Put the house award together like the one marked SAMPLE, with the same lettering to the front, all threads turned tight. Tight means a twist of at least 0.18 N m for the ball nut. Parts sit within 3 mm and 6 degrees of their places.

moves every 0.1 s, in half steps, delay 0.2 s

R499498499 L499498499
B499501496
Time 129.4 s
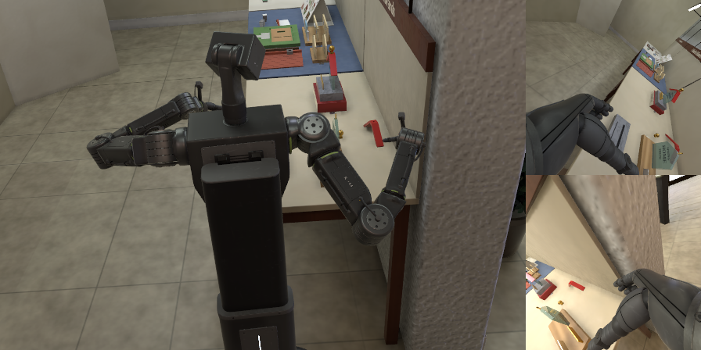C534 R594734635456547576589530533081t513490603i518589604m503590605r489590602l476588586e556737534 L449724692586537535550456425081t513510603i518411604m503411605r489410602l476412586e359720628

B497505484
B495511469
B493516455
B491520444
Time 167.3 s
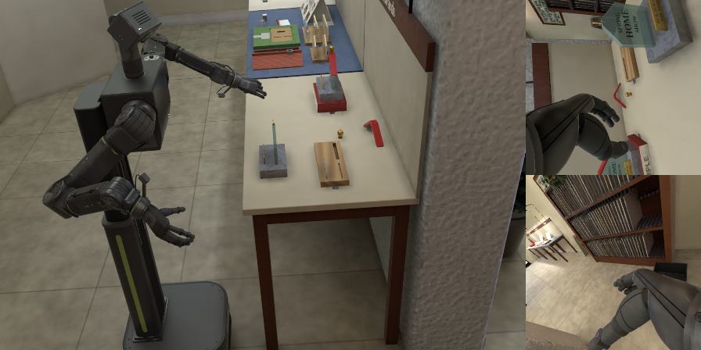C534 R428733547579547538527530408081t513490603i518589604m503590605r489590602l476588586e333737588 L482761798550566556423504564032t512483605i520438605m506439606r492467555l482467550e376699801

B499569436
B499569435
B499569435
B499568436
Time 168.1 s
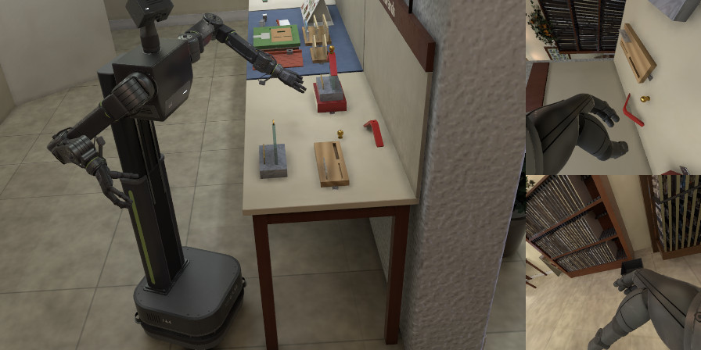C534 R383733594588547506490530405081t513490603i518589604m503590605r489590602l476588586e310737668 L527761805567566533453504588032t512483605i520438605m506439606r492467555l482467550e430699848

B499560444
B499557447
B498554449
B498551452
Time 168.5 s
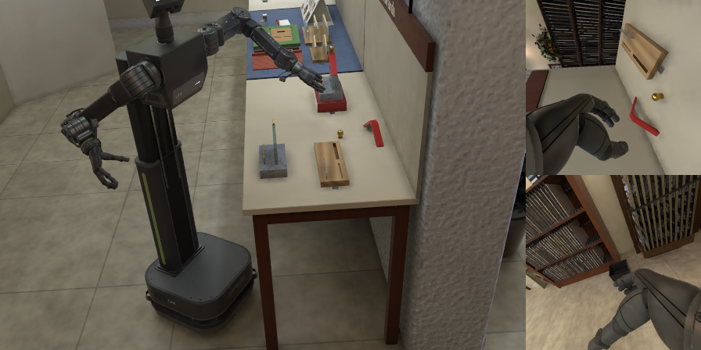C534 R369733620588547490474530408081t513490603i518589604m503590605r489590602l476588586e310737706 L548761803572566521469504595032t512483605i520438605m506439606r492467555l482467550e461699862

B499548455
B499545458
B498541462
B498536466
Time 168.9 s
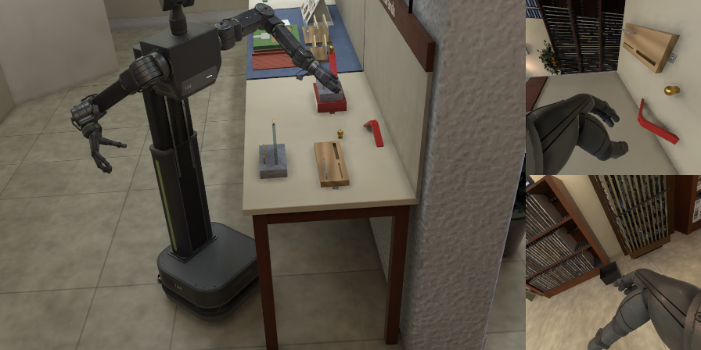C534 R361733643585547478461530413081t513490603i518589604m503590605r489590602l476588586e315737737 L565761798574566511483504598032t512483605i520438605m506439606r492467555l482467550e487699869

B499532470
B499528474
B499524478
B499519482
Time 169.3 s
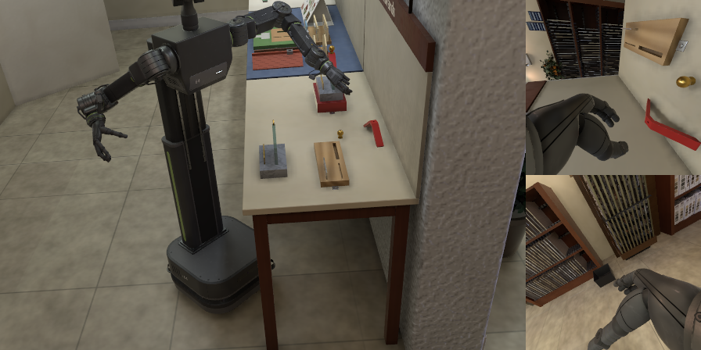C534 R358733659583547469452530417081t513490603i518589604m503590605r489590602l476588586e322737758 L576761794575566503492504600032t512483605i520438605m506439606r492467555l482467550e507699872

B499514486
B499510491
B500505495
hold
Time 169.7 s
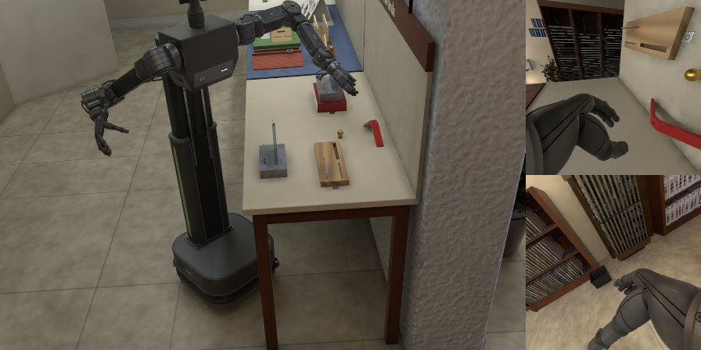C534 R357733667581547465448530420081t513490603i518589604m503590605r489590602l476588586e326737769 L581761791575566499497504600032t512483605i520438605m506439606r492467555l482467550e517699873

hold
hold
hold
hold
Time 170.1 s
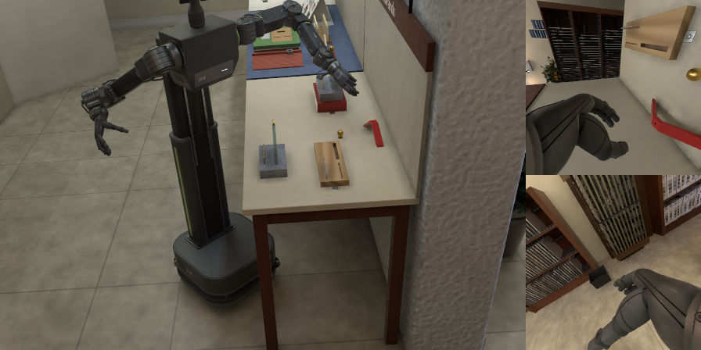C534 R357734668581547465448530420081t513490603i518589604m503590605r489590602l476588586e327737771 L581761790575566499498504600032t512483605i520438605m506439606r492467555l482467550e519699873

L503504497499494501500t500502500i500498500m500498499
L506508492497486503500t500508500i500492500m500492499
L510512485496476504500t500509500i500491500m500491500
L515516483496468504500
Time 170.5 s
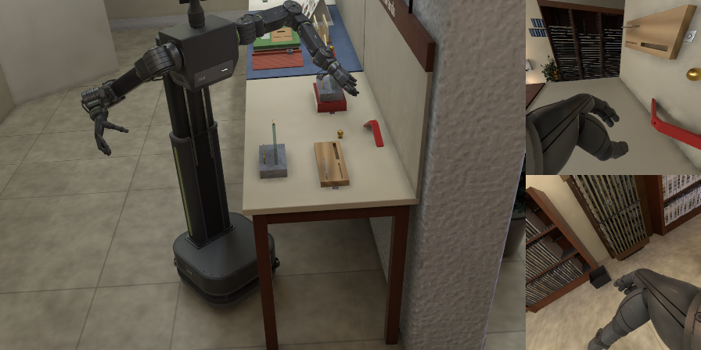C534 R357733668581547465448530420081t513490603i518589604m503590605r489590602l476588586e327736771 L582761790575567500496504600033t512484605i520438605m506438605r492467555l482467550e519699873

L520522478494456506500
L523526472491446508500
L526530470490440510500
L528532468491438511500
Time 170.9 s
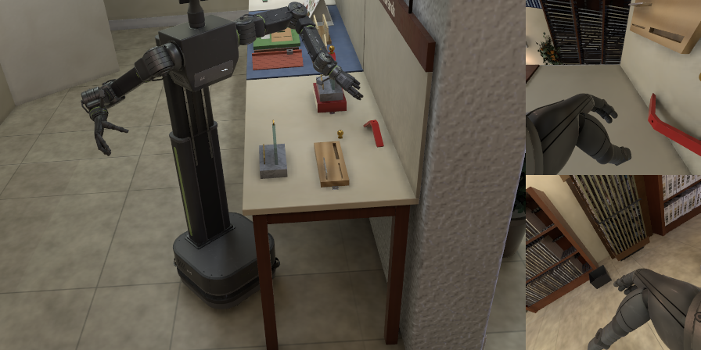C534 R357734668581547465448530420081t513490603i518589604m503590605r489590602l476588586e327736771 L585765787571569513475507597050t512492605i520430605m506430606r492467555l482467550e525700867

L529534467491436511500
L529534467491434511500
L531534468490434510500
L531534468490434510500
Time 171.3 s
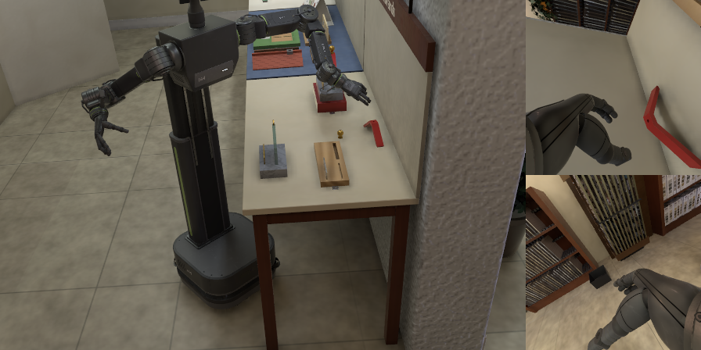C534 R357734668581547465448530420081t513490603i518589604m503590605r489590602l476588586e327736771 L589770783560574531446509583050t512492605i520429605m506429606r492467555l482467550e536699852

L529534470491436511500
L529534470491436511500
L529534470490434512500
L530534471488434511500e507526391
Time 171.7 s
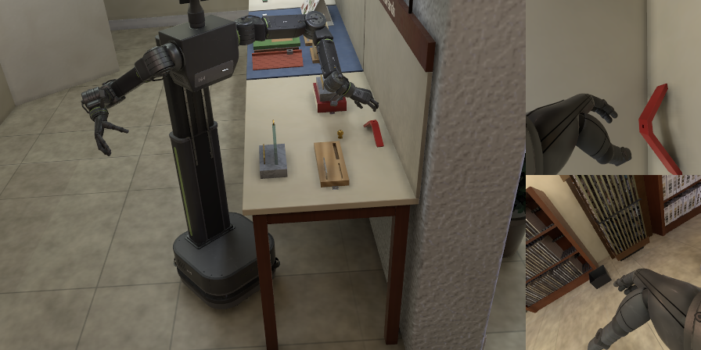C534 R357734667581547465448530420081t513490603i518589604m503590605r489590602l476588586e327736771 L594776779540580546417509556050t512492605i520429605m506429606r492467555l482467550e543701833

L529534472490436510500e498528397
L528532474490440510500e493532397
L523528478491448508500
L519522482493458507500
